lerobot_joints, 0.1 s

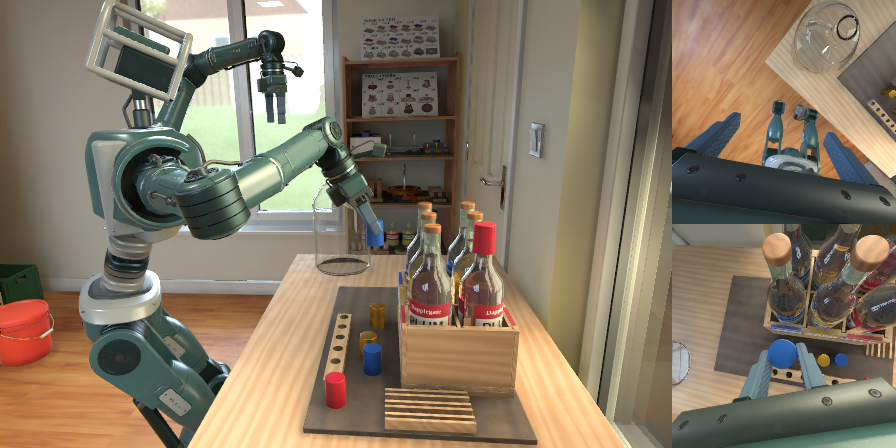R joints 105 83 -89 123 -101 83 49, 435 -369 259, 47 -6 -88, -15 -99 -1, 33. L joints 154 29 -121 89 -38 99 -131, 388 151 460, 0 0 -100, 0 -100 0, 110. Torso joints 385. Base. Camera 30 -1167 509, 36 89 -26, 92 -38 -3
{"right_j1.pos": 105.1, "right_j2.pos": 83.0, "right_j3.pos": -89.0, "right_j4.pos": 123.4, "right_j5.pos": -100.7, "right_j6.pos": 83.5, "right_j7.pos": 49.2, "right_grip.pos": 30, "left_j1.pos": 153.5, "left_j2.pos": 28.8, "left_j3.pos": -121.1, "left_j4.pos": 88.9, "left_j5.pos": -37.8, "left_j6.pos": 98.8, "left_j7.pos": -131.5, "left_grip.pos": 100, "t1.pos": 384.8, "forward.pos": 0.0, "left.pos": 0.0, "turn_left.pos": 0.0}

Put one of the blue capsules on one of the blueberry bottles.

{"right_j1.pos": 116.2, "right_j2.pos": 78.7, "right_j3.pos": -92.7, "right_j4.pos": 116.0, "right_j5.pos": -95.3, "right_j6.pos": 88.5, "right_j7.pos": 45.3, "right_grip.pos": 28, "left_j1.pos": 153.5, "left_j2.pos": 28.8, "left_j3.pos": -121.0, "left_j4.pos": 88.6, "left_j5.pos": -37.8, "left_j6.pos": 99.0, "left_j7.pos": -131.5, "left_grip.pos": 100, "t1.pos": 383.8, "forward.pos": 0.1, "left.pos": 0.0, "turn_left.pos": 0.0}
